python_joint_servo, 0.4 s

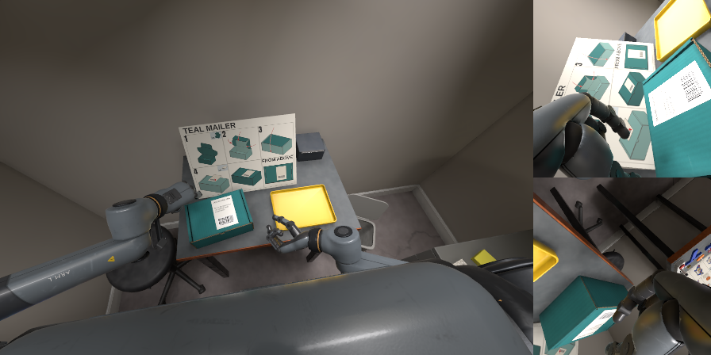R joints -14 60 -55 117 -42 9 -56, 334 -62 1000, 83 54 -14, -51 64 -57, 12, tips 17 26 124, 25 66 125, 6 43 75, -13 40 67. L joints 9 77 -59 126 -6 -27 35, 448 201 1020, 38 17 -91, -56 82 -8, 27, tips 17 -16 124, 26 -77 125, 6 -44 75, -13 -40 67. Torso joints 875. Base. Head -9 57. Camera 119 -10 1616, 53 -8 -84, -15 -99 0
right.servo_j([-0.237, 1.052, -0.961, 2.037, -0.737, 0.158, -0.983])
right.gripper.move(0.012)
right.move_thumb(0.017, 0.026, 0.124)
right.move_index(0.025, 0.066, 0.125)
right.move_middle(0.006, 0.043, 0.075)
right.move_ring(-0.013, 0.040, 0.067)
left.servo_j([0.155, 1.350, -1.027, 2.204, -0.097, -0.476, 0.608])
left.gripper.move(0.027)
left.move_thumb(0.017, -0.016, 0.124)
left.move_index(0.026, -0.077, 0.125)
left.move_middle(0.006, -0.044, 0.075)
left.move_ring(-0.013, -0.040, 0.067)
torso.move(0.875)
base.move(0.000, 0.000, 0.000)
head.move(-0.152, 1.000)

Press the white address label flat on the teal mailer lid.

right.servo_j([-0.235, 1.052, -0.962, 2.037, -0.737, 0.157, -0.983])
left.servo_j([0.042, 1.420, -0.918, 2.244, -0.146, -0.510, 0.724])
left.move_index(0.026, -0.076, 0.125)
head.move(-0.150, 0.999)
